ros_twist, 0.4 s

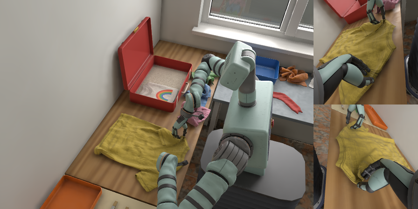R 338 -92 23, -24 0 -97, 72 67 -18, 17, tips 13 24 104, 18 53 105, 4 54 105. L 337 165 23, -24 0 -97, -72 67 18, 16, tips 13 -24 105, 18 -53 106, 3 -53 105. Base. Camera 151 958 1171, 22 -71 -67, -94 -34 4

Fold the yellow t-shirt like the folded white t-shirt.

right_twist: {linear: {x: 0.000, y: 0.000, z: 0.000}, angular: {x: 0.00, y: 0.00, z: 0.00}}
right_gripper: {position: 0.009}
right_thumb: {thumb_x: -0.001, thumb_y: 0.013, thumb_z: -0.001}
right_index: {index_x: -0.002, index_y: -0.001, index_z: -0.001}
right_middle: {middle_x: -0.001, middle_y: 0.002, middle_z: 0.000}
left_twist: {linear: {x: 0.000, y: 0.000, z: 0.000}, angular: {x: 0.00, y: 0.00, z: 0.00}}
left_gripper: {position: 0.014}
left_thumb: {thumb_x: 0.000, thumb_y: -0.004, thumb_z: 0.001}
left_index: {index_x: 0.000, index_y: 0.000, index_z: 0.000}
left_middle: {middle_x: 0.002, middle_y: 0.003, middle_z: -0.001}
cmd_vel: {linear: {x: 0.000, y: 0.000}, angular: {z: 0.000}}
